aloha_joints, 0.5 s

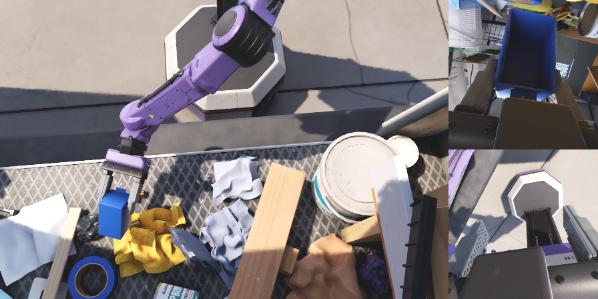R joints 144 1 72 65 101 126 -163, 421 51 639, 0 0 -100, 0 -100 0, 94. L joints 84 20 44 65 -13 77 112, 732 284 209, 88 43 -19, -43 90 4, 60. Torso joints 662. Camera 702 577 1130, -24 -20 -95, -64 76 1
[1.463, 0.349, 0.767, 1.135, -0.234, 1.347, 1.949, 0.64, 2.512, 0.020, 1.262, 1.143, 1.754, 2.193, -2.852, 1.00, 0.662]

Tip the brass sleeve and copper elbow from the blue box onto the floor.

[1.273, 0.211, 0.868, 0.745, -0.045, 1.233, 1.916, 0.59, 2.512, 0.022, 1.263, 1.145, 1.755, 2.193, -2.851, 1.00, 0.662]
